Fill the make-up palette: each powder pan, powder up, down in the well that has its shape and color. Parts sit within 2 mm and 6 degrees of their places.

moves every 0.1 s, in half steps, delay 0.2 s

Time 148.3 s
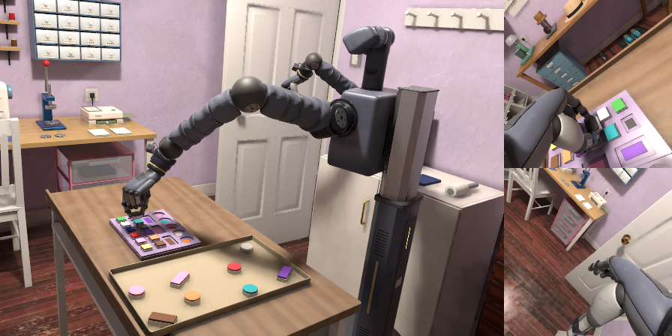C518 R547577742500600500426500567096t515488623i521606624m504606625r487607622l472604602e631567752 L425639554501600499579500561011t516471625i515435625m507456563r490457556l478458551e503542537

L485514541503504500500
L494516515
L498512501
L500506500t500488497
L500502500
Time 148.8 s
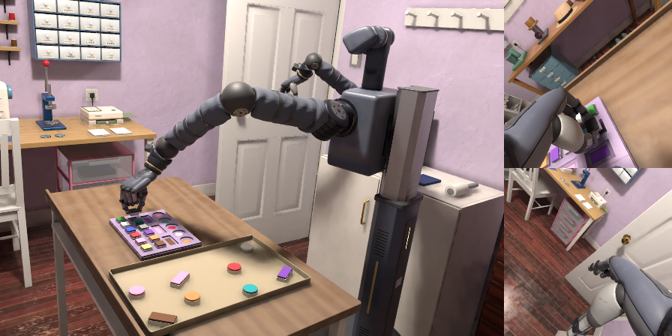C518 R547577742500600500426500567096t515488623i521606624m504606625r487607622l472604602e631567752 L420643565501600500581499558011t516471625i515435625m507456563r490457556l478458551e497547545

hold
hold
hold
L502508499
L503514500500502500500
L501514502
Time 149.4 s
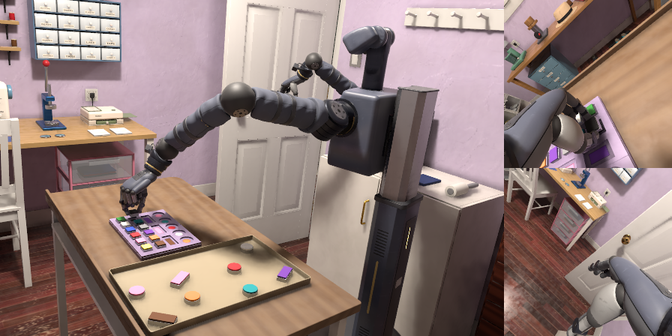C518 R547577742500600500426500567096t515488623i521606624m504606625r487607622l472604602e631567752 L420643565500600500581500558011t515471625i515435625m507456563r490457556l478458551e496547545

L500510500
L500510500
L500508500
L500504500
L500502500
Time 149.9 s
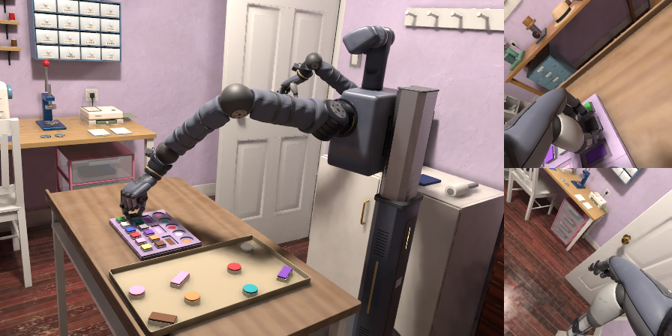C518 R547577742500600500426500567096t515488623i521606624m504606625r487607622l472604602e631567752 L420647565500600500582499558011t515471625i515435625m507456563r490457556l478458551e495548546

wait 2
Lt500494499i501506499
L500500500t500499500i500501500
L500498500t500501500i500498500
L501498502t500502500i500497500
L501492502t500504500i500496500
L500484500
L502474499i500499500m500501503r500501502l500501501
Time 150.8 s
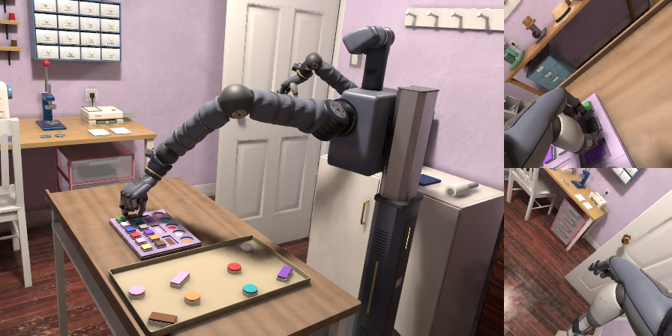C518 R547577742500600500426500567096t515488623i521606624m504606625r487607622l472604602e631567752 L421647565500600500582499558014t515473625i515433626m507456563r490457556l478458551e495548546

L503466495500498500500m500501505r500500503
L509470474500494500500m500501507r500501504l501502503
L520478449500490500500m499500506l501502506e529500457
L529488429500486500500t500499500m499500503r500503504e534490459
L533492418500484500500m500500502r500502504e531472472
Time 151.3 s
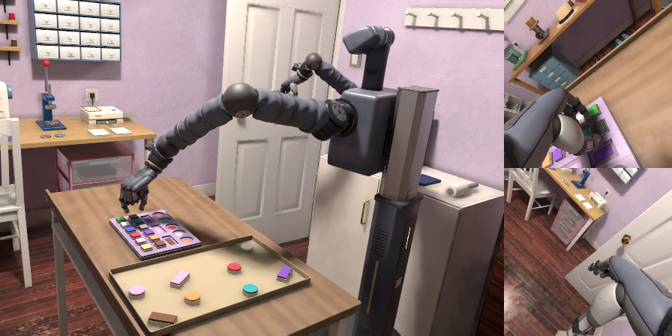C518 R547577742500600500426500567096t515488623i521606624m504606625r487607622l472604602e631567752 L421640563500600500581500559018t515476625i515431626m507457568r490457559l478459553e499547541

L537494410499482498500m500500502r500502504l501500502e525458487
L540494404499482498500r500500502l501500502e523448496
L540496401497480500500m500500502r500500502
L539496400498480501500
L539498400500480500500m500499502r500500501
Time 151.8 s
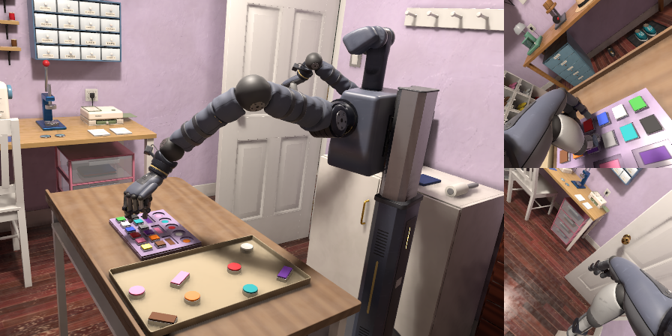C518 R547577742500600500426500567096t515488623i521606624m504606625r487607622l472604602e631567752 L430638541500600501571499570017t515476625i515430626m506457572r490460564l479461559e507539535

L537498401499482498500
L539498403499482498500
L540498404499480498500
L539500403500480500500e506494498
L539502403500482500500
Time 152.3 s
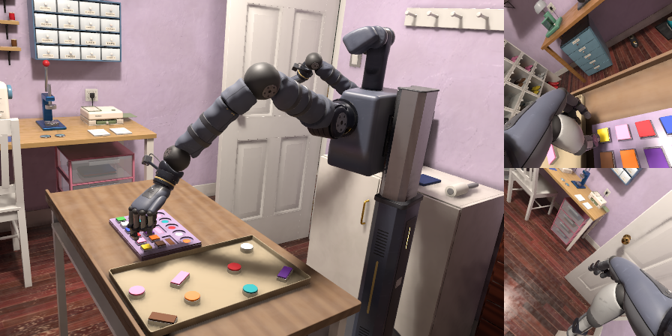C518 R547577742500600500426500567096t515488623i521606624m504606625r487607622l472604602e631567752 L441637514500600500557500582017t515476625i515430626m506456574r490460566l479461560e511532533

L539502403497482500500
L537502404497480500500
L539502403500480500500
L539504403500482500500
L539506403499482498500
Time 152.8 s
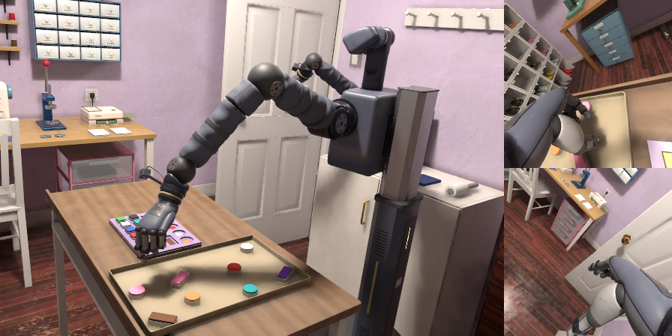C518 R547577742500600500426500567096t515488623i521606624m504606625r487607622l472604602e631567752 L451638487500600500541500591017t515476625i515430626m506456574r490460566l479461560e514532531

L537506404500482500500
L539510403500480500500
L540512404497480500500
L533516418497484500500
L526518437500488500500
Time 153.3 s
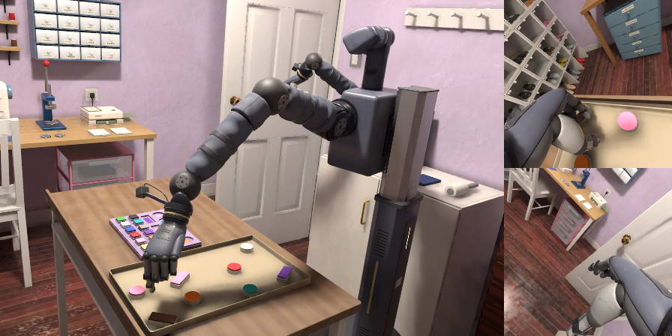C518 R547577742500600500426500567096t515488623i521606624m504606625r487607622l472604602e631567752 L461639460500600501524499597017t515476625i515430626m506456574r490460566l479461560e517542524

L513518463500492500500
L504516486
L502510499
hold
hold
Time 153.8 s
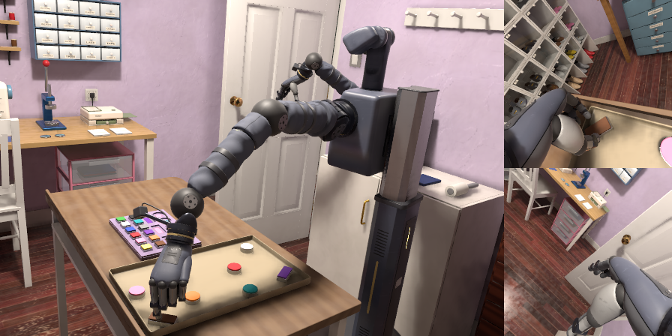C518 R547577741500600500426500567096t515488623i521606624m504606625r487607622l472604602e631567752 L467644446500600501515499599017t515476625i515430626m506456574r490460566l479461560e517553521

L501514502t500501500i500499500
L501526502t500502500i500498500
L501524502
L500512500t500501499
L500504500
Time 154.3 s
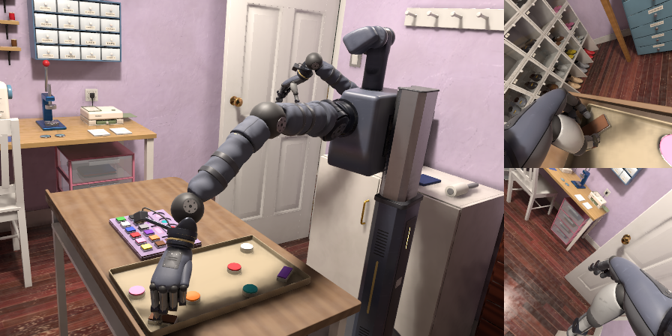C518 R548577742500600500426500567096t515488623i521606624m504606625r487607622l472604602e631567752 L467647447500600500515500599019t515476625i515430626m506456574r490460566l479461560e516555521

hold
hold
hold
Lt500496500i500506499
hold
Lt500496500i500506500
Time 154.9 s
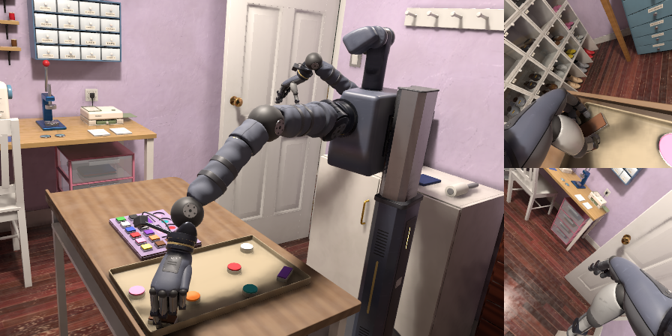C518 R547577742500600500426500567096t515488623i521606624m504606625r487607622l472604602e631567752 L467649447500600500515500599020t515477624i515429626m506456575r490460566l479461560e515557522

Lt500497500i500504500
Lt500496500i500504500
Lt500498499i500502499
Lt500494498i501506498m500500498r500499499l500500499
Lt501490497i502510497m500500497r500500497l500500497
L500496500m500500497l501500497
L500482500500502500500t501490498i501510497m500500497r500500497
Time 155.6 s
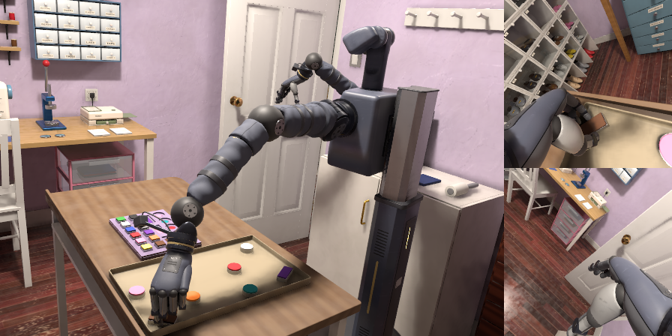C518 R547577742500600500426500567096t515488623i521606624m504606625r487607622l472604602e631567752 L467649447500600500515500599012t515473624i515435625m506456574r490460565l479461559e515557522

L500468503m500500497r500500497l501499497
L500462521500506500500m500500497
L496466545500514500500m500500497r500500497l500500498
L489470571500520500500m500500497r500499497l500500498
L485478591500524500500
